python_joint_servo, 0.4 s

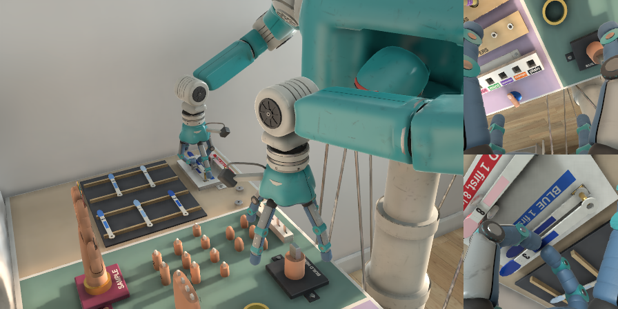R joints -50 49 17 113 53 -71 13, 79 -567 37, -1 -3 -100, 94 -35 0, 5, tips 0 -9 112, 87 0 116, 0 9 112, -86 0 116. L joints 85 14 -81 94 -97 82 6, 350 -46 211, 0 0 -100, 0 -100 0, 126, tips 0 73 123, 73 0 123, 0 -73 123, -73 0 123. Torso joints 574. Base. Camera 817 310 666, -62 -62 -47, -69 72 -4
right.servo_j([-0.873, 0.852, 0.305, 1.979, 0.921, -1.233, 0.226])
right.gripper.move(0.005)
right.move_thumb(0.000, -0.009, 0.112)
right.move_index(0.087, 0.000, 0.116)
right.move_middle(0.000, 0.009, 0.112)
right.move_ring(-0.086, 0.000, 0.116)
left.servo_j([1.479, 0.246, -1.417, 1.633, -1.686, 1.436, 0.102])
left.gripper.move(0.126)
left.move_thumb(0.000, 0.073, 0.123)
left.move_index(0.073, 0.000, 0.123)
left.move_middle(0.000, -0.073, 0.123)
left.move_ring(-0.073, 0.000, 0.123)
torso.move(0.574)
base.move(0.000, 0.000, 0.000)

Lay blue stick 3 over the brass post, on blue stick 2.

right.servo_j([-0.860, 0.847, 0.281, 1.962, 0.898, -1.223, 0.222])
right.gripper.move(0.000)
right.move_thumb(0.000, -0.006, 0.110)
right.move_middle(0.000, 0.005, 0.109)
